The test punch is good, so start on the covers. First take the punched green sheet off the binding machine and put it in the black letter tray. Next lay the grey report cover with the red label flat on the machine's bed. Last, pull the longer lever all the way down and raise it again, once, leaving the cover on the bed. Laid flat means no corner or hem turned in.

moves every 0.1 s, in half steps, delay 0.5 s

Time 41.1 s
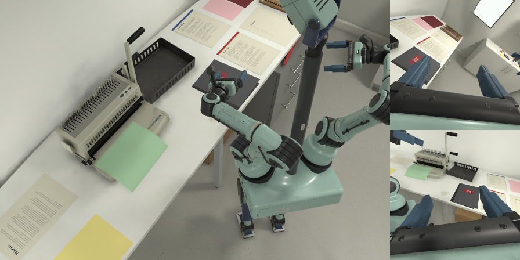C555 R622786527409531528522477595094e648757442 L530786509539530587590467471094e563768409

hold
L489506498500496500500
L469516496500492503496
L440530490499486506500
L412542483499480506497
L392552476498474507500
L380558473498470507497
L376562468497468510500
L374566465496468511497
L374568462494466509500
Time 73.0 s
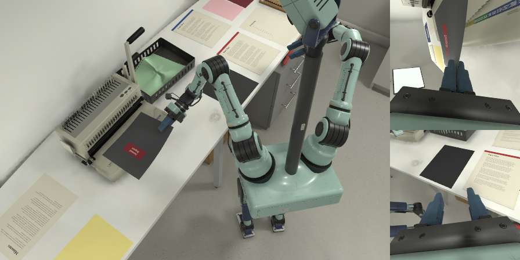C555 R606849596418557501501500600048e650782529 L452872504434546440549586513006e513780510

L457500530
L460500527
L468498521500500500510
L478496511500500500504
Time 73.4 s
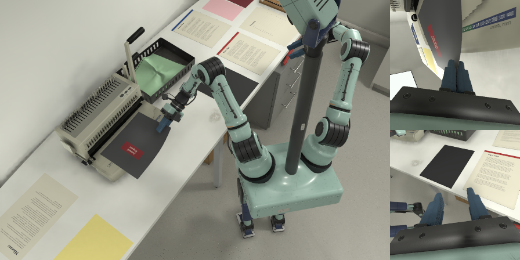C555 R606849596418557501501500600048e650782529 L449877507440555442558580517006e509781509

L486494505502502499503
L490494500
L492492499504500499506
L493494498509500496500
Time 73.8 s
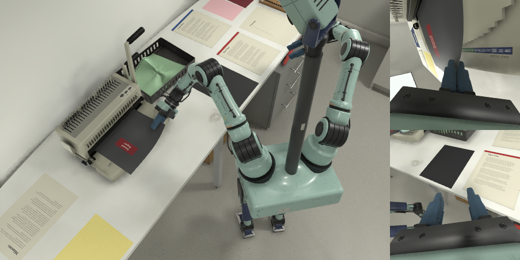C555 R606849596418557501501500600048e650782529 L442877511440556442558580517009e507785511

L492494499514500492509
L493496500520500487500
L493496500522500483509
L493494500522500483500
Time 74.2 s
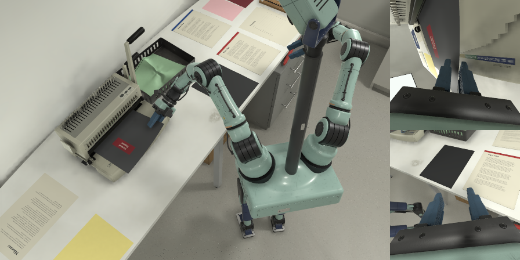C555 R606849596418557501501500600048e650782529 L440877512441556443559579517024e506785511

L494498502521500484505
L493496500518500487500
L496496501513500490500
hold
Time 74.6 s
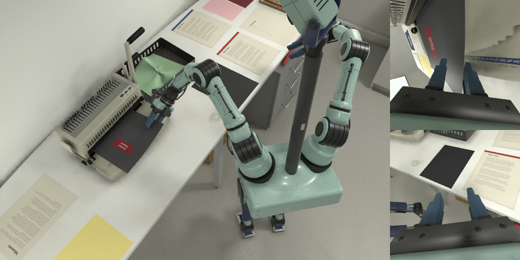C555 R606849596418557501501500600048e650782529 L438875512443563447562575523041e505783507

L498498501
hold
hold
hold
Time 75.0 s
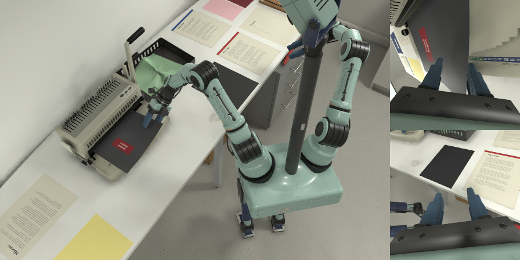C555 R606849596418557501501500600048e650782529 L438875512449573454568566531047e502778501

L512498516
L525496536
L542486559501502502500
L553472570502508506505
L560444563504518512500
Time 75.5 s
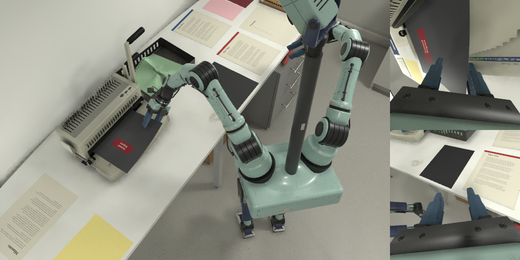C555 R606849596418557501501500600048e650782529 L437875512450575456569565532047e502777499

L560414550506528518503
L554394539507534522500
L543384538508540524500
L526382545508542521500
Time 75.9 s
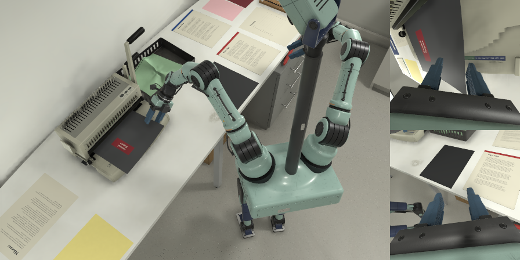C555 R606849596418557501501500600048e650782529 L441874518450575456569565532047e503777501

L511382554506546518504
L497382562504546515500
L486384568501548512500
L480384573501548512500
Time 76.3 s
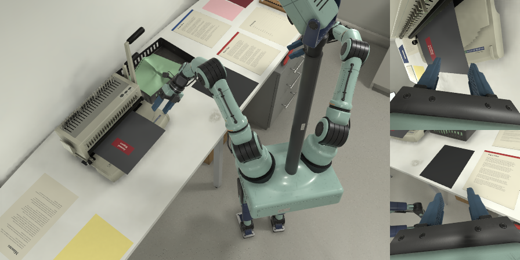C555 R606849596418557501501500600048e650782529 L451860526437571467567570524055e509770496

L476384575500548513500
L475384576500548513500
L475384576501548512504
L476384575503548510500
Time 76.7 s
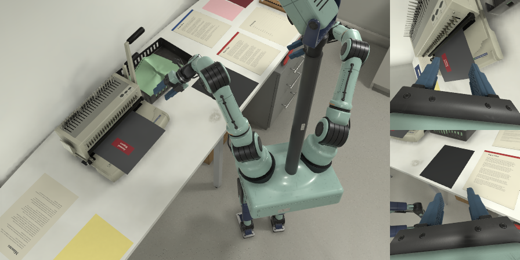C555 R606849596418557501501500600048e650782529 L453842535425565487564576510059e512762484

L476384575503548510500
L476384575503548510500
L478386574504548512500
L480392570506546511500
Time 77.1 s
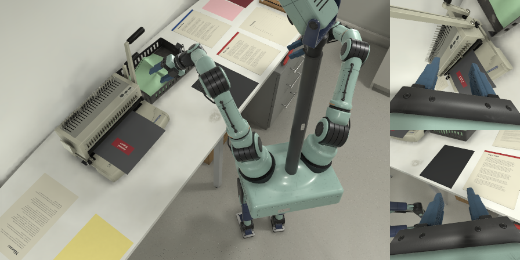C555 R606849596418557501501500600048e650782529 L449823547420560508560580494059e512759476

L482402563504542509503
L486420551505534506500
L489442538504524505500
L494466522502514503500
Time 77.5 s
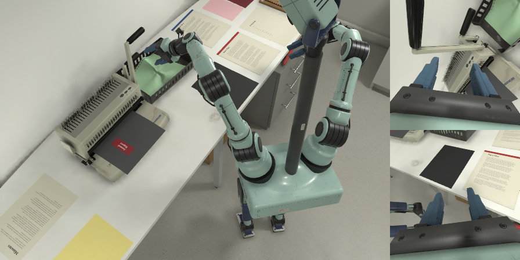C555 R606849596418557501501500600048e650782529 L446805559422556529552583480063e511758471

hold
hold
hold
hold
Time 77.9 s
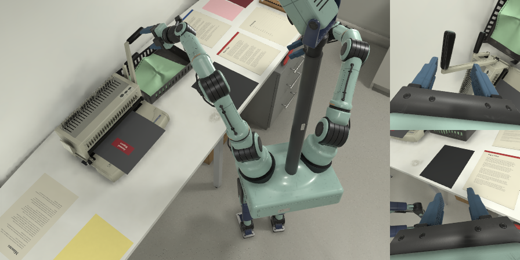C555 R606849596418557501501500600048e650782529 L443790568428551547543586472066e511758470

hold
L500500500
hold
hold
L486508508498496501495
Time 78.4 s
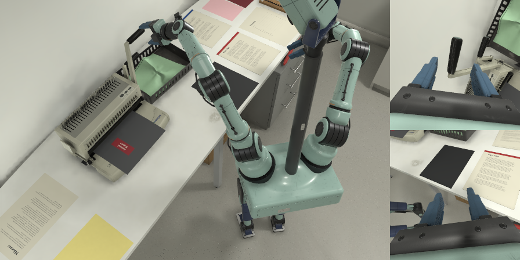C555 R606849596418557501501500600048e650782529 L443787570430550550541586471066e511758471

L470518517495490504500
L453530528492486506494
L444538535490482507500
L440540537490480507494e505536596
L440540537492480506500
L451532532492482506500
L461526524494486505500
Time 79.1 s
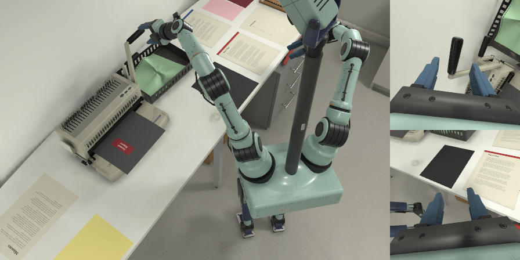C555 R606849596418557501501500600048e650782529 L440789572428550548541586471055e511759473

L476516515
hold
L497502502501500502497
hold
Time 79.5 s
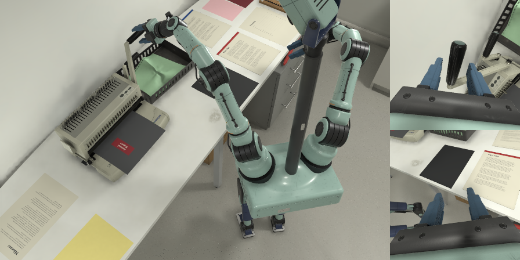C555 R606849596418557501501500600048e650782529 L431795578422550537541586471049e511764487

L500500500500500500494
hold
L500500500500500500494
hold
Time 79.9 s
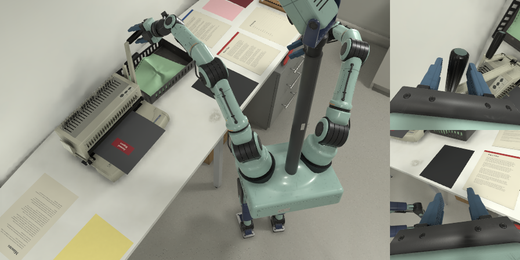C555 R606849596418557501501500600048e650782529 L427797580419550532541586471049e511769496

L499500498500500500494
hold
L500500500500500500494
hold
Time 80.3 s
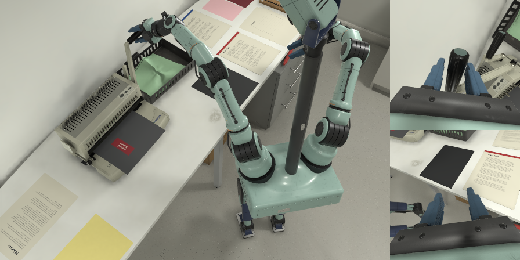C555 R606849596418557501501500600048e650782529 L427798580419549533541586471042e511769496

hold
hold
hold
hold
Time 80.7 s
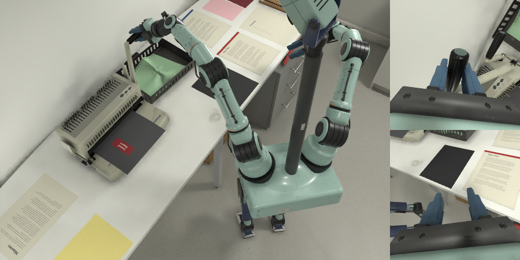C555 R606849596418557501501500600048e650782529 L427797580419549533541586471030e511769496

hold
L503500498
L518504487
L538508471
L568514451499500498500
L591524434
L606538425
L613552420498500497504
L611566421496500495500
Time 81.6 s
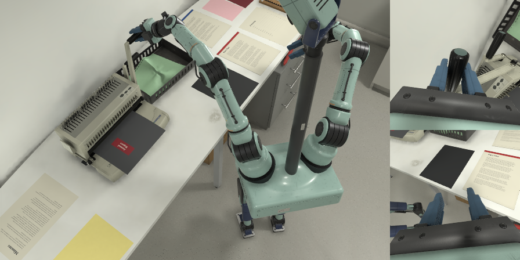C555 R606849597418557501501500600048e650782529 L427797580419549533541587471030e511768495

L608580424495500496504
L599592428494500495504
L594604432
L588616437
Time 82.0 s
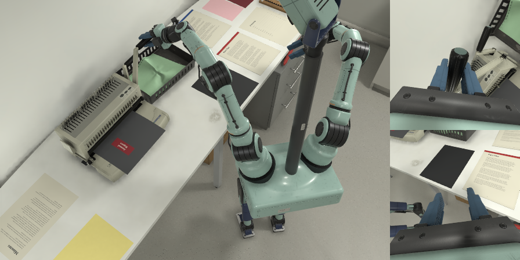C555 R606849596418557501501500600048e650782529 L440799571419548533540587472029e513761482

L580624443494498495500
L566622451494498495500
L554618459
L542612469494498495500
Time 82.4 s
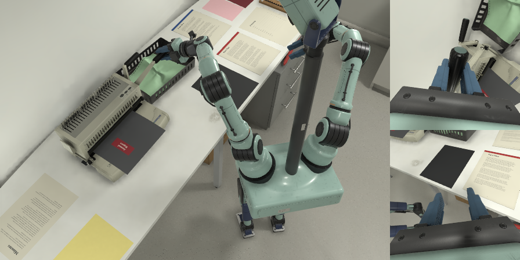C555 R607849596418557501501500600048e650782529 L458809558419549533540587471026e512757468

L532606473
L524600482494500495500
L519598486494500495500
L513594490
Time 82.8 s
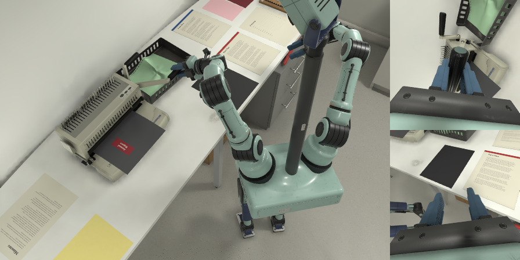C555 R607849596418557501501500600048e650782529 L471825549420550533542586471026e511757466

R497502502 L510596493494498495500
L506598495
L504594495
L499580496496500498500e526528575
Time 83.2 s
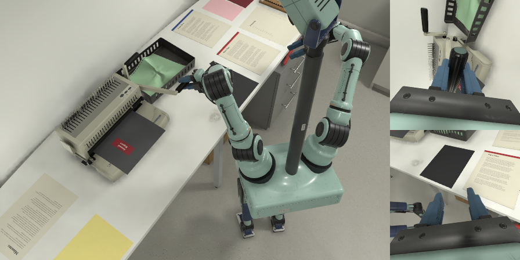C555 R607849596418557501501500600048e650782529 L478840544420551532542585470026e514757473

L496566498
L494544499
L493526500496498498500
hold
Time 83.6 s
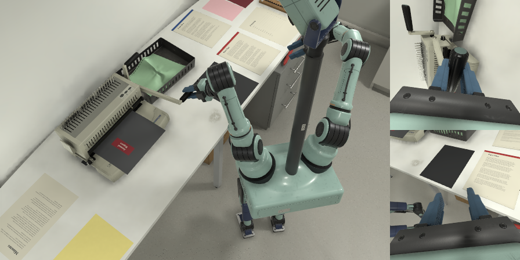C555 R607849596418557501501500600048e650782529 L482854541421553532544584469026e517760483

hold
hold
L490496503496498498500
L486472505
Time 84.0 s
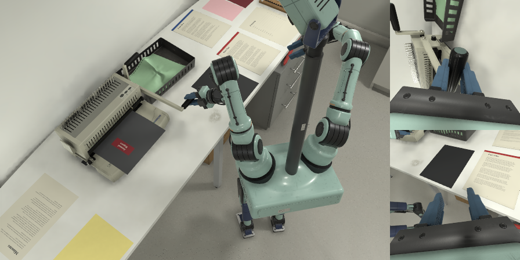C555 R607849596418557501501500600048e650782529 L483864541422553532544584469026e521764493

L482436509497498500500
L475400514
L466380521502500506504
L456370525
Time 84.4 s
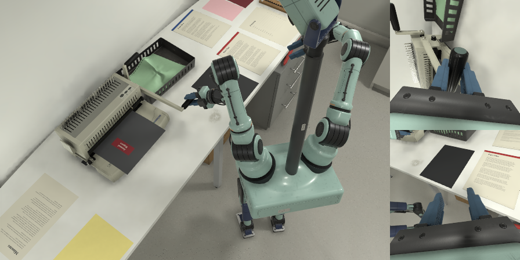C555 R607849596418557501501500600048e650782529 L483864541422553532544584469026e521764494

L447370532503500508500
L437372540
L429378546502500506500
L421384552
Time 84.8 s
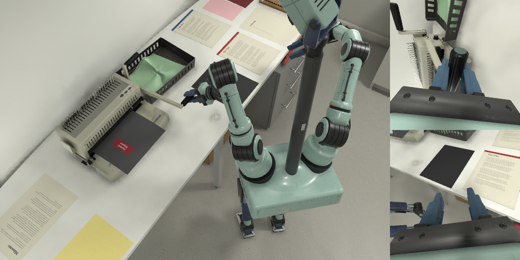C555 R607849596418557501501500600048e650782529 L482856541423556530546582467026e518760485

L413392558502500506500
L406400561502500506500
L399410566
L394420569
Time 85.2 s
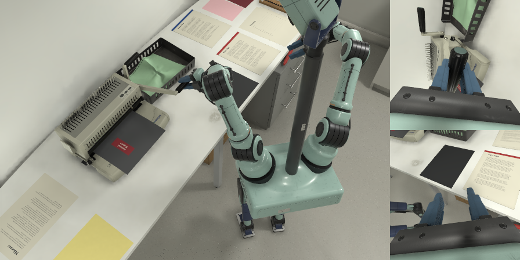C555 R607849596418557501501500600048e650782529 L478838544422554531545583468026e513757469

L390430573502500506500
L386440575
L383452578
L386462575501500504500
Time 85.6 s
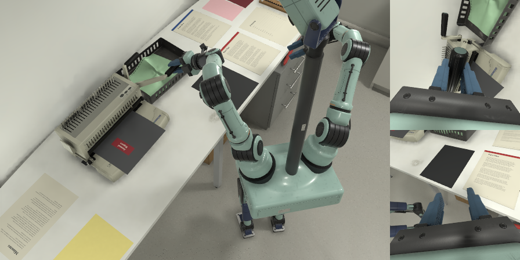C555 R607849596418557501501500600048e650782529 L468819551421553532544584469026e511757466

L394476569501500504500
L405486564
L421494552
L440498540
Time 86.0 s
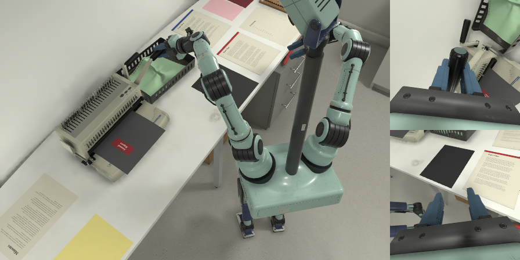C555 R607849596418557501501500600048e650782529 L451804563420551532543585470026e513758473

L461502524
L478504511500500503510
L491506504500500503506
hold
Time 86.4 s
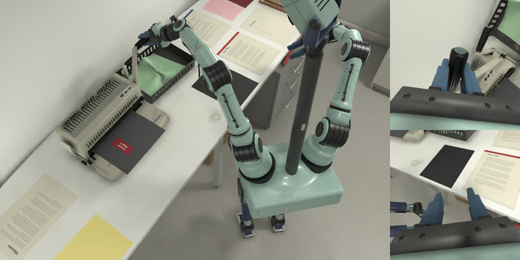C555 R607849596418557501501500600048e650782529 L437798573420551532542586470026e513763488

hold
L500500503500500500533
hold
hold
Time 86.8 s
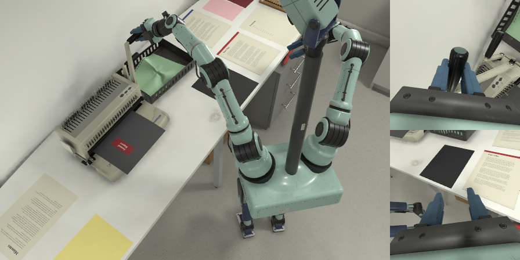C555 R606849596418557501501500600048e650782529 L428797580420550532541586471036e511768495

hold
L503498498
L518488491
L538476484500500500505
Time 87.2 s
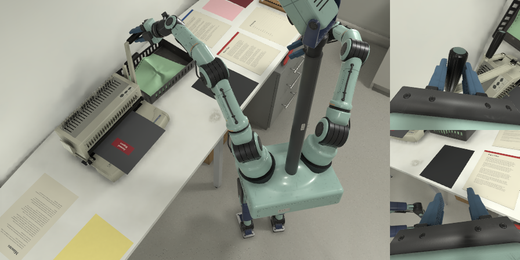C555 R606849596418557501501500600048e650782529 L427798580419549532541587471041e512769495

L567458472
L589446465500500500506
L600440463
L597442462
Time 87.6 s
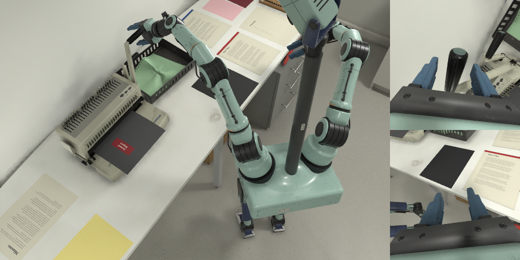C555 R606849596418557501501500600048e650782529 L428798580419549532541587471065e511769496

L582452469
L559464476
L536480485
hold
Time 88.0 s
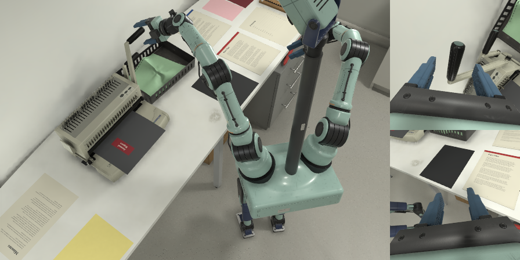C555 R606849596418557501501500600048e650782529 L438791576419549533540587471073e514764489

hold
hold
hold
hold
